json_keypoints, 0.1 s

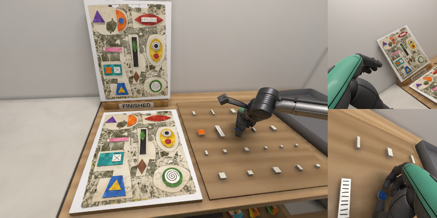R 550 -372 17, 0 0 -100, 85 -52 0, 13, tips 17 27 106, 17 67 107, 6 43 75, -10 40 66, -21 39 60. L 355 362 303, 49 -45 -75, -72 26 -64, 96, tips 15 12 123, 21 -106 124, 4 -106 125, -13 -107 122, -28 -104 102. Base. Head -9 26. Camera 165 -14 424, 80 -14 -58, -15 -99 3
{"right": {"points": [550.9, -372.4, 137.1, 536.4, -363.6, 17.2, 564.5, -380.7, 17.0], "thumb": [16.9, 26.9, 106.1], "index": [17.3, 66.5, 107.4], "middle": [6.4, 43.2, 74.7], "ring": [-9.9, 40.1, 66.3], "little": [-21.4, 39.1, 59.9]}, "left": {"points": [296.1, 416.1, 392.9, 313.2, 377.6, 266.5, 397.3, 347.2, 340.4], "thumb": [15.1, 12.0, 123.1], "index": [21.1, -105.7, 124.2], "middle": [4.0, -106.2, 125.3], "ring": [-12.5, -106.9, 121.5], "little": [-28.1, -104.4, 102.2]}, "base": [0.0, 0.0, 0.000], "head": [-0.156, 0.454]}

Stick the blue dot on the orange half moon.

{"right": {"points": [551.0, -372.4, 136.8, 538.9, -365.1, 16.8, 562.2, -379.3, 16.7], "thumb": [17.8, 31.0, 106.1], "index": [17.8, 61.6, 107.4], "middle": [6.4, 43.2, 74.8], "ring": [-9.9, 40.2, 66.7], "little": [-21.1, 39.4, 59.8]}, "left": {"points": [296.1, 416.3, 392.9, 313.3, 377.7, 266.5, 397.3, 347.3, 340.4]}}
